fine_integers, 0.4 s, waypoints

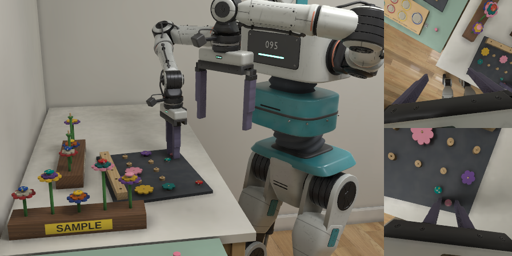R 291 -296 24, 0 0 -100, -23 -97 0, 41. L 460 138 281, 0 0 -100, 17 -99 0, 128. Camera 1198 937 602, -60 -74 -30, -78 62 1
29080,-29626,2443,-31207,3618,28,4068,45973,13789,28110,31283,2703,17,12800

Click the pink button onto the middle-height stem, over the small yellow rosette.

29071,-29646,2447,-31255,3505,-68,1413,45993,13733,28130,31283,2700,15,12800
